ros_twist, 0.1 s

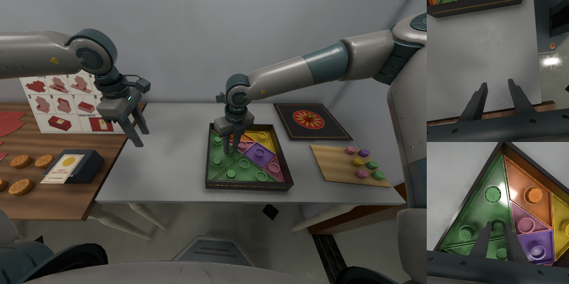R 498 -38 830, 0 0 -100, 47 -88 0, 30. L 450 276 931, 0 0 -100, -100 -3 0, 49. Base. Camera 133 7 1289, 66 5 -75, 7 -100 0

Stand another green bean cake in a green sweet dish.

right_twist: {linear: {x: 0.000, y: 0.000, z: 0.000}, angular: {x: 0.00, y: 0.00, z: 0.00}}
right_gripper: {position: 0.040}
left_twist: {linear: {x: 0.000, y: 0.000, z: 0.000}, angular: {x: 0.00, y: 0.00, z: 0.00}}
left_gripper: {position: 0.049}
cmd_vel: {linear: {x: 0.000, y: 0.000}, angular: {z: 0.00}}
